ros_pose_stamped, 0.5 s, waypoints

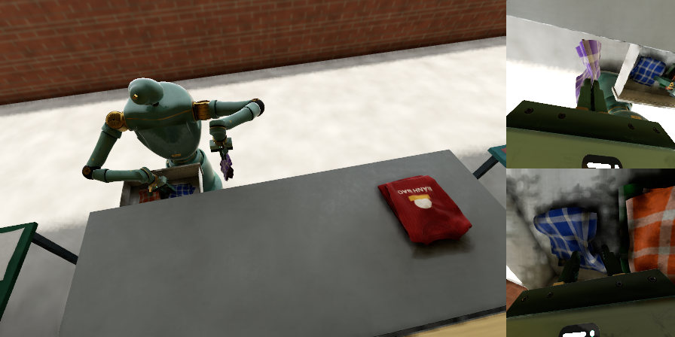R 388 -49 697, 0 43 -90, 1 -90 -43, 40. L 420 318 970, 0 0 -100, -1 -100 0, 3. Base. Camera 1302 377 1955, -62 7 -78, 16 99 -4
right_pose: {position: {x: 0.3877, y: -0.0494, z: 0.6969}, orientation: {x: -0.975, y: -0.004, z: -0.003, w: 0.221}}
right_gripper: {position: 0.0402}
left_pose: {position: {x: 0.4202, y: 0.3181, z: 0.9700}, orientation: {x: -1.000, y: 0.007, z: -0.001, w: 0.002}}
left_gripper: {position: 0.0029}
base: {forward: 0.0000, left: 0.0000, turn_left: 0.000}

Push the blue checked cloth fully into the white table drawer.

right_pose: {position: {x: 0.3874, y: -0.0494, z: 0.6893}, orientation: {x: -0.975, y: -0.004, z: -0.003, w: 0.221}}
left_pose: {position: {x: 0.4201, y: 0.3181, z: 0.9701}, orientation: {x: -1.000, y: 0.008, z: 0.003, w: 0.001}}
left_gripper: {position: 0.0003}
base: {forward: 0.0000, left: -0.0006, turn_left: 0.000}
